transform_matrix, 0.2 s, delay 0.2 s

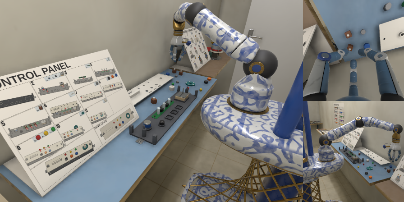R 537 -336 104, -2 0 -100, 74 67 -1, 28, tips 0 -23 146, 19 11 146, -19 11 147. Base. Camera 72 783 433, 44 -76 -48, -86 -51 3
matrix: -0.669 0.743 -0.015 0.537 0.743 0.669 0.003 -0.336 0.013 -0.009 -1.000 0.104; gripper: 0.028; thumb: 0.000 -0.023 0.146; index: 0.019 0.011 0.146; middle: -0.019 0.011 0.147
base: 0.000 0.000 0.000

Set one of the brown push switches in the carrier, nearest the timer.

matrix: -0.588 0.809 0.004 0.550 0.809 0.588 0.003 -0.356 0.000 0.005 -1.000 0.055; gripper: 0.042; thumb: 0.000 -0.029 0.146; index: 0.025 0.015 0.146; middle: -0.024 0.014 0.147
